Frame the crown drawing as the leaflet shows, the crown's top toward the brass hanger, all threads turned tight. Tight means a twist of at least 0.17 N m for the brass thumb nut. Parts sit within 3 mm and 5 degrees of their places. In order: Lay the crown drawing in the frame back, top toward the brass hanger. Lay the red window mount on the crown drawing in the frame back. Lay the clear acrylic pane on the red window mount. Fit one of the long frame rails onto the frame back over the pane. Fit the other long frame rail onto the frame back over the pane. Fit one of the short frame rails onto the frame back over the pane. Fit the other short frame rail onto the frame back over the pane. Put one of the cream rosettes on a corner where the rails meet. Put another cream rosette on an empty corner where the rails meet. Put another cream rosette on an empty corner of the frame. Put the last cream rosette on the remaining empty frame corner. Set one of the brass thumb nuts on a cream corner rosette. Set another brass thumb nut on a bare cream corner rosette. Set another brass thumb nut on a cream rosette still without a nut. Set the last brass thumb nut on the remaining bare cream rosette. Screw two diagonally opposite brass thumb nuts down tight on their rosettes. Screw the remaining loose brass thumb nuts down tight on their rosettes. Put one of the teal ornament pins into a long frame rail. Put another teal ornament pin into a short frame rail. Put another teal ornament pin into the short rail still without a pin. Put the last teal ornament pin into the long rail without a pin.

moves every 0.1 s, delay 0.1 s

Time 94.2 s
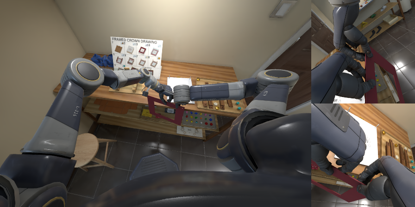C558 R536640335496599486545514588000t515541624i524553626m507553625r490540563l479539557e601566311 L521643345520597491403521513001t531463624i522444626m506450622r490457556l478458551e447556305 E487557

Rt506539477r500500497l500500498 L497500500501496500500t490491498i500506498m500497502r500501502l500501501e490501499
Ri495479489r500500497l500500498 L494500500501490500500t489498500i501500499m501493503r500501503l501501503e480499499
L493500500501488499500t488508501i501492500m501486503r500502508l501502507e476500498
Rr500501497l500501498 L492500500501488499500t487505501i501497499m501492502r500501505l500501505e478501498
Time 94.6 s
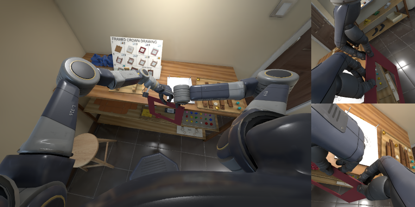C558 R536640335496599486545514588000t515541624i523553626m506553625r490540560l479540554e601566311 L520642345521598493402521505002t530462624i523443626m506447624r490458557l478459552e443555305 E487557

L492500500501488500500t484514501i501490500m500489501l500501503e478502497
L493500500501487500500t484509500i501495499m500497500r500500502l500500502e480502497
Rr499501498l500501498 L494500499501487500500t484515499i500490499m500492500
L494500498501487499500t488508499i500495499m500497500r500500502
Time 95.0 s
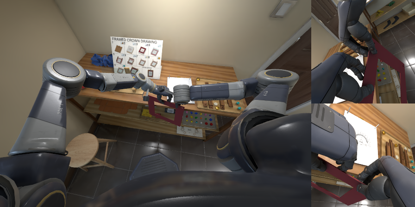C558 R536640335496599486545514588000t516542624i525553626m506553625r491541557l479541552e601567311 L517643345522598497403521487023t519472624i524433625m506435625r490459563l478461557e434555304 E487557

L494501498500487499500t492509499i500496500m500495500r500500502l500500502
Rt504539478r500502499 L495499498500488500500i500500501
L496492499500493500500t502501500i500501501l501500501
L498483500t506496501
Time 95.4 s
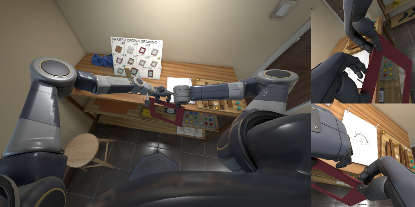C558 R536640334496599486545514588000t515542624i525553626m506553625r490542556l478541551e601567311 L515643345522597502408522468038t507482623i524428625m506430625r490459565l478461559e429553302 E487557

L499478502t507494501
L499479502t505495501
L499486501
hold
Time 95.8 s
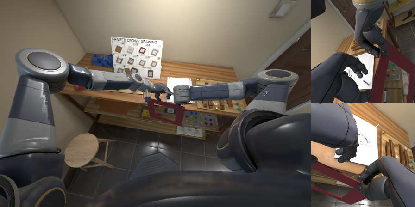C558 R536640334496599486545514588000t515541624i525552626m506553625r490543555l478541551e601567311 L515636347522597503408522467033t514478624i524429626m506430625r490459566l479461559e428546301 E487557

hold
hold
hold
hold
Le504496500
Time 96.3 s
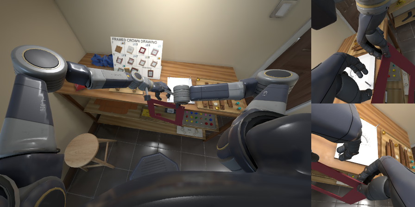C558 R536640335496599486545514588000t515541624i525552626m506553625r490543555l478541551e601567311 L515634347522597502408522467032t514477625i524429626m506430625r490459566l479461559e429545301 E487557

hold
Le507493500
Le511491501
L497497499500498499500i500501500
